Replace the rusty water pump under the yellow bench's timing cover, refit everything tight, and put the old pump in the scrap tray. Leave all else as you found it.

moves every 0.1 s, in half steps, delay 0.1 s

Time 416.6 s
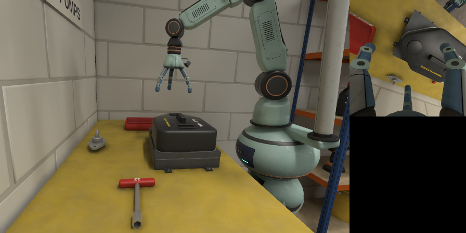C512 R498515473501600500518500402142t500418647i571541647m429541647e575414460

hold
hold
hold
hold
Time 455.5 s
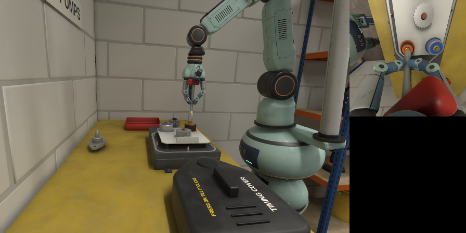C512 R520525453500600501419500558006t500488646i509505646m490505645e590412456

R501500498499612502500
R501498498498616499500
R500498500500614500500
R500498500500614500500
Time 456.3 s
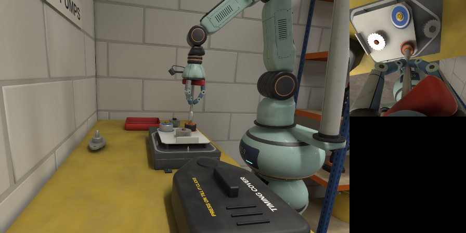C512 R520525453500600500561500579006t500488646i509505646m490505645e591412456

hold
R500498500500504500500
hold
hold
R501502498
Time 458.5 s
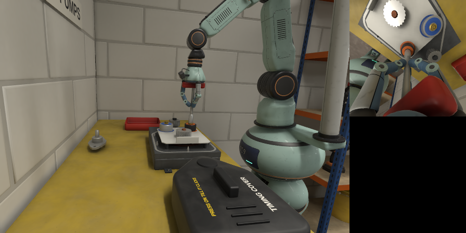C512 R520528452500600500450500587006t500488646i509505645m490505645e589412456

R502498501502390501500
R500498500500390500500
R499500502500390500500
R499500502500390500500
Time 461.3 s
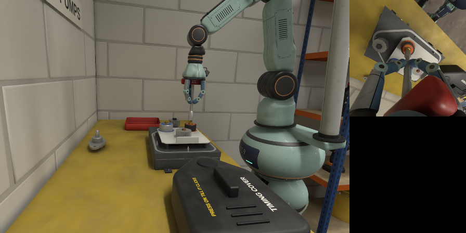C512 R520525453500600500508500400006t500488646i509505646m490505645e591411456

R500498500498612499500
R499498502498614499500
R499500502500616500500
R500500500500612500500
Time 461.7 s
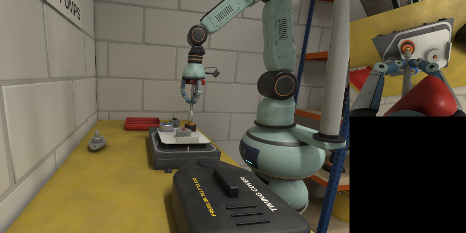C512 R520525453500600500437500422006t500488646i509505646m490505645e591412456

R501498498500612500500
R502498501500614500500
R502498501500614500500
R500500500497612501500
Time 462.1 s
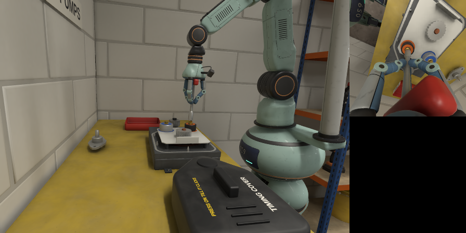C512 R520525453500600501400500508006t500488646i509505646m490505645e591412456

R500500500497614501500
R500498500500612500500
R500498500500614500500
R500498500500614500500
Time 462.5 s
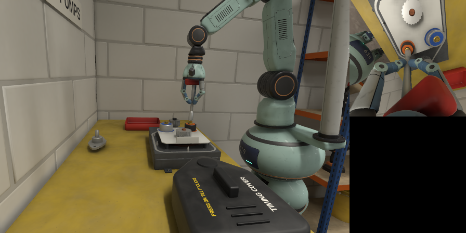C512 R520525453500600500441500581006t500488646i509505646m490505645e591412456

R502500501500614500500
R501500498500612500500
R501498498500612500500
R500498500500614500500
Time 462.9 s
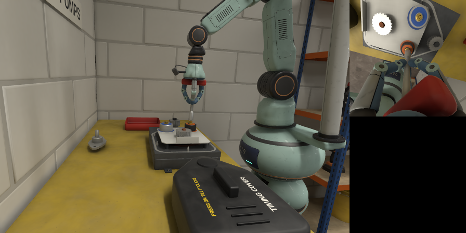C512 R521525453500600500513500599006t500488646i509505646m490505645e591412456

R500498500499606502500
R500500500499564502500
R500500500500522500500
hold
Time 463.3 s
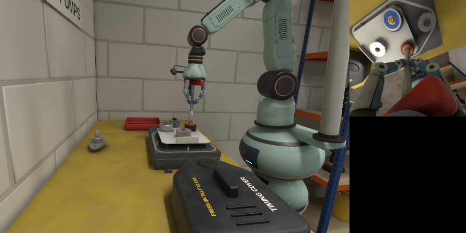C512 R521525453499600500574500567006t500488646i509505646m490505645e591411456

hold
R500500500
R500504500
R500508500
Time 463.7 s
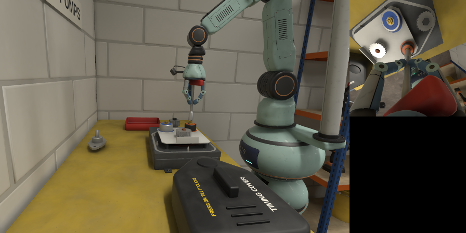C512 R521525453500600500575500566006t500488646i509505646m490505645e591412456

R500508500
R500508500
R500506500
hold
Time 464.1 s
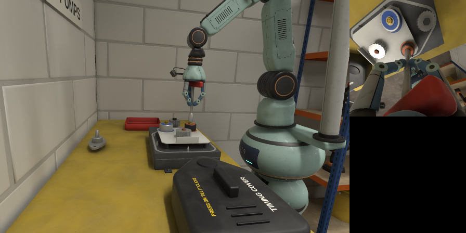C512 R520527453500600500575500566006t500488646i509505646m490505645e590412456

R500500500
hold
hold
R500500500500452500500
R500500500500402500500
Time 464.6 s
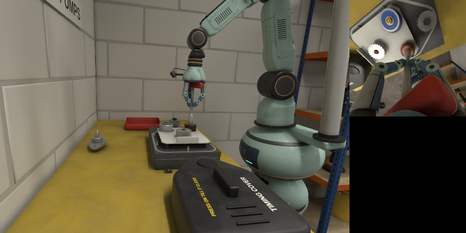C512 R520528452500600500565500576006t500488646i509505646m490505645e589412456

R500500500500384500500
R500500500500382500500
R499500502500384500500
R499500502500384500500
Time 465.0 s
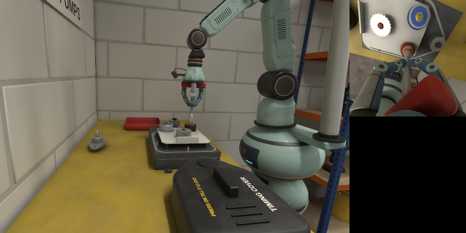C512 R520528453500600500483500599006t500488646i509505646m490505645e589412456

R500500500502382501500t500520487i484488489
R502500501502382501500
R501498503500382500500
R499498502500382500500
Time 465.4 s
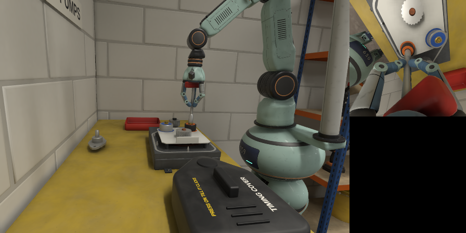C512 R521528453500600500413500549006t500488646i509505646m490505645e589412456

R499500502502382501500
R500500500502384501500
R500498500502382501500
R499498502502380501500
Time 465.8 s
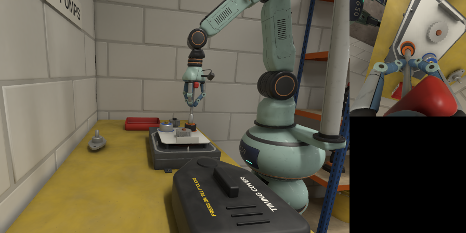C512 R521528453500600500408500461006t500488646i509505646m490505645e589412456

R499500502502384501500
R499500502502384501500
R499498502502382501500
R499498502502382501500
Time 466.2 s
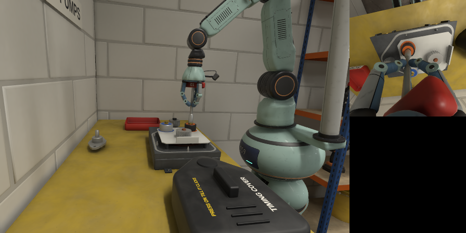C512 R521528453500600500472500404006t500488646i509505646m490505645e589412456

R499500502502384501500
R499498502502384501500
R498498499502382501500
R498500499502382501500
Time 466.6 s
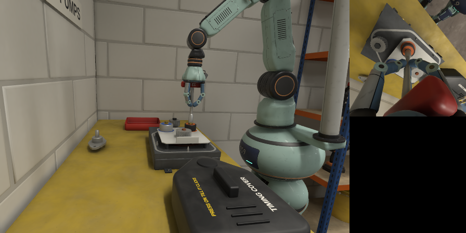C512 R520528453500600500556500417006t500489645i509505646m490505645e589412456

R500498500502382501500
R500498500502394501500
R500492500500450500500
R499486502500508500500
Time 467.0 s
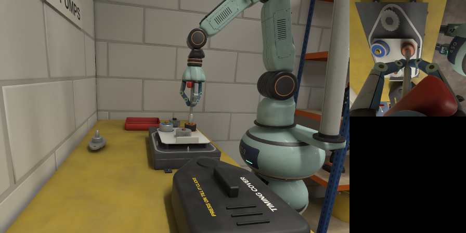C512 R520527453500600500596500471006t500488646i509505646m490505645e589412456

R499484502500520500500
R500486500
R500490500
hold
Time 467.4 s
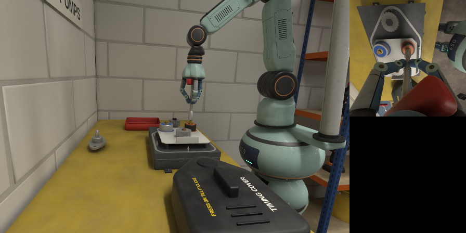C512 R520524453500600500593500463006t500488646i509505646m490505645e591412456

hold
hold
R501486498500540500500
R500472500500582500500
R497468501500598500500t500519488i484487487
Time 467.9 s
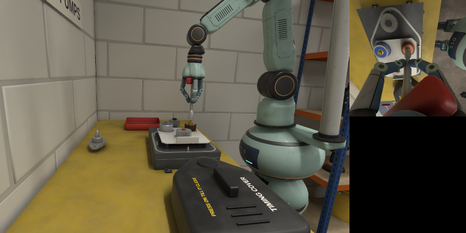C512 R520522453500600500583500444006t500488646i509505646m490505645e593411456

R494472498500600500500
R488474497500602500500
R483478496500604500500
R481484496498602499500
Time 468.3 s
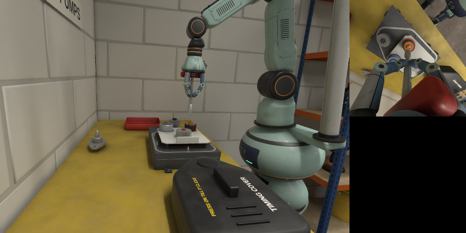C512 R518517452500600500521500402006t500489645i510504646m490505645e594411456

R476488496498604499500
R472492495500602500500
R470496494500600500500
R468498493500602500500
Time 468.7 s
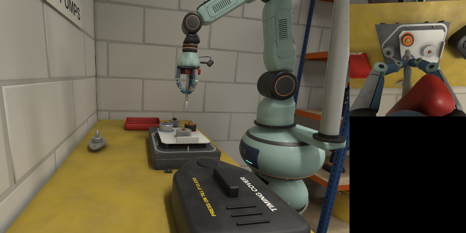C512 R513514451500600500446500416006t500489645i510504646m490505645e589412456

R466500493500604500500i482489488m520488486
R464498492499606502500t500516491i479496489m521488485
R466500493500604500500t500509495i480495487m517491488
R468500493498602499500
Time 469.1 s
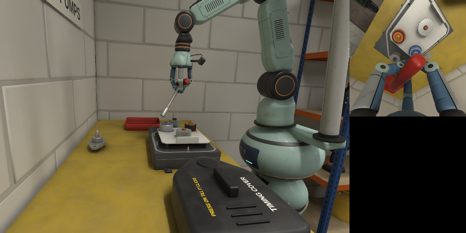C512 R505514450500600500402500479000t500496641i509500644m494504643e582414455

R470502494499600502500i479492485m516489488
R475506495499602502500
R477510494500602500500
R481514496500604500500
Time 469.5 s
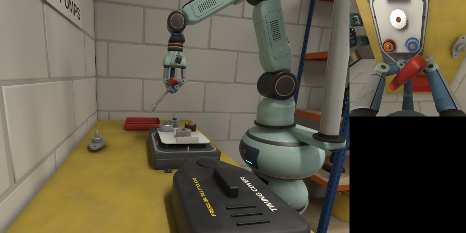C512 R499516448500600500415500553000t500496642i509500644m494504643e576416454

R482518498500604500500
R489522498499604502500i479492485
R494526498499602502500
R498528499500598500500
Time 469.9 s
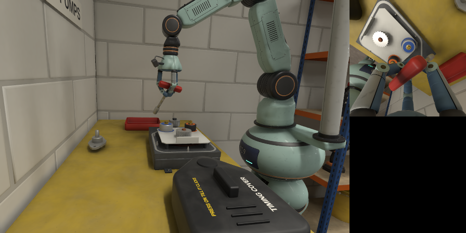C512 R496520448500600500478500597000t500496642i509500644m494504643e572417454

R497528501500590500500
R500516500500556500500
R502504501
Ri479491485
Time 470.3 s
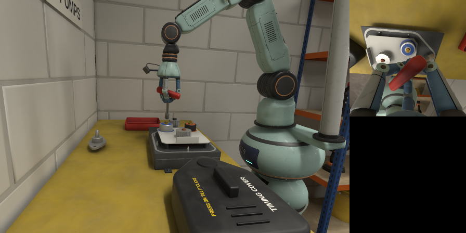C512 R495525448500600500530500596000t500496642i509500644m494504643e570418454

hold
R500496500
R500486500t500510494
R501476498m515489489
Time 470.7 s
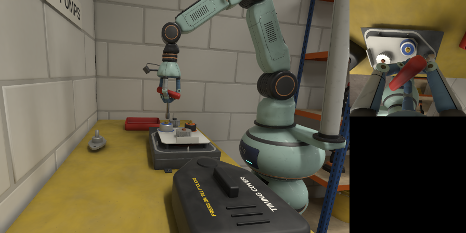C512 R495524448500600500529500596000t500496642i509499644m494504643e570418454

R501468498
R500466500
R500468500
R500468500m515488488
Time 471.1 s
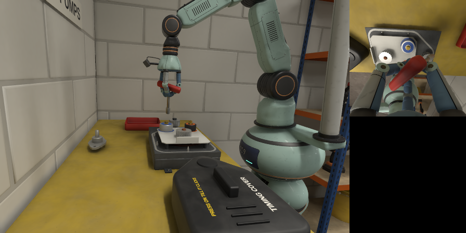C512 R495517448500600500529500596000t500496642i509499644m494504643e573417454

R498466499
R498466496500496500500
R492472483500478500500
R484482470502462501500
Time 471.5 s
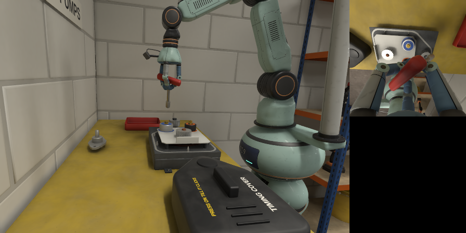C512 R495510446500600500522500597000t500496642i509499644m494504643e575416454

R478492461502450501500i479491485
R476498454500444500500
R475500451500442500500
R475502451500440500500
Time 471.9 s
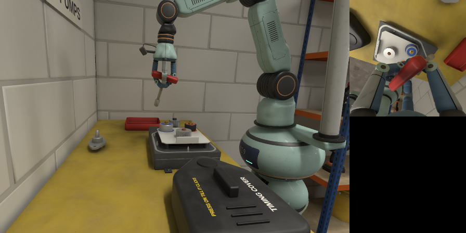C512 R489510437500600501482499598000t500496642i509499644m494504643e570418451

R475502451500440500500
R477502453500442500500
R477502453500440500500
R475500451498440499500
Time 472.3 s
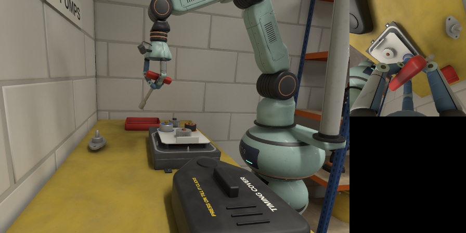C512 R484510426500600501440499580000t500496642i509499644m494504643e564422447

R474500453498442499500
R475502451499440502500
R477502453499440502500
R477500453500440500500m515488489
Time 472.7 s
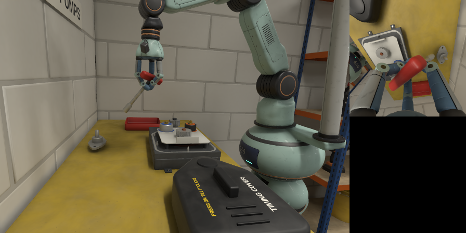C512 R479511416500600500413500550000t500496642i509499644m494504643e559425444

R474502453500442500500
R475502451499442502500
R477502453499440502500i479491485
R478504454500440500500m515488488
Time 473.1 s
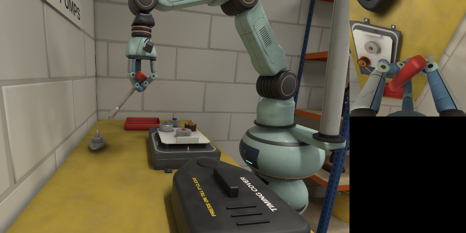C512 R473511405500600500400500501000t500495642i509499644m494504644e552432437

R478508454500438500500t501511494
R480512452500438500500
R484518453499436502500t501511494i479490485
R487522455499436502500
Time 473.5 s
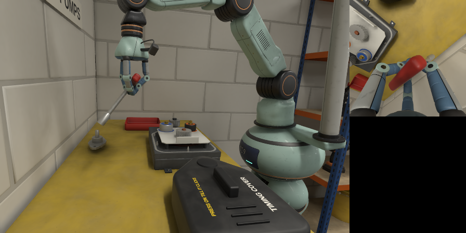C512 R468514394500600500411500454000t500495642i509499644m494504644e546439431

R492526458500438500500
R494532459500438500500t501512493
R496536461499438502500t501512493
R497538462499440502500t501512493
